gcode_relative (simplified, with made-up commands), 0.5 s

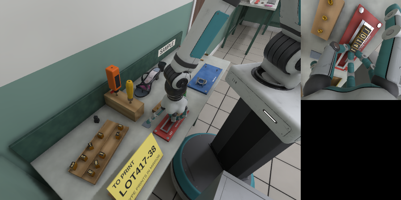R 399 -59 839, -12 -9 -99, -33 94 -5, 11, tips 0 -16 146, 104 -34 136, 11 15 147, -3 4 145, -108 -36 133. Base. Camera 619 338 1379, -19 -68 -71, -97 23 4

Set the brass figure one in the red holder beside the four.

G91 G1 X-0.6 Y0.1 Z-0.9 A0.0 B0.0 C0.0 S9.4
M100 (thumb) 0.0 -2.3 1.1
M100 (middle) 1.2 3.3 1.6
